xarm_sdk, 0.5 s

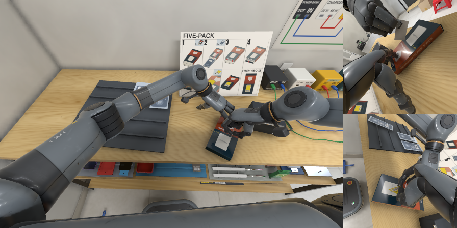R 354 -251 82, -20 5 -98, 75 65 -12, 0, tips 17 44 107, 25 55 108, 6 45 63, -14 43 56. L 492 -227 27, 15 -17 -98, 59 81 -5, 96, tips 17 29 114, 31 -121 114, 6 -121 116, -20 -122 112. Base. Head -4 53. Camera 124 -5 534, 60 -4 -80, -7 -100 0
right.set_servo_cartesian([354.0, -251.0, 81.8, -173.1, -9.6, 129.5])
right.set_gripper_position(0)
right.move_thumb(17.4, 43.7, 107.3)
right.move_index(24.7, 55.1, 108.4)
right.move_middle(5.6, 45.4, 63.0)
right.move_ring(-13.6, 42.7, 56.0)
left.set_servo_cartesian([491.8, -227.1, 27.3, -177.0, 12.5, 144.7])
left.set_gripper_position(850)
left.move_thumb(16.8, 28.5, 114.5)
left.move_index(30.8, -121.3, 113.9)
left.move_middle(5.6, -121.3, 115.7)
left.move_ring(-19.5, -121.7, 111.6)
base.move(0.0, 0.0, 0.0)
head.move(-4.2, 52.7)

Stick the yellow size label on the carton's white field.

right.set_servo_cartesian([353.7, -245.1, 70.4, -170.2, -8.2, 131.5])
right.move_thumb(19.9, 50.0, 103.7)
right.move_index(24.7, 48.3, 104.5)
right.move_middle(5.6, 45.4, 62.9)
right.move_ring(-13.5, 42.7, 55.9)
left.set_servo_cartesian([492.7, -226.6, 23.6, -178.0, 12.6, 144.6])
left.move_thumb(16.6, 28.8, 114.6)
left.move_index(29.8, -115.8, 117.0)
left.move_middle(5.6, -121.3, 115.6)
left.move_ring(-19.1, -121.8, 111.7)
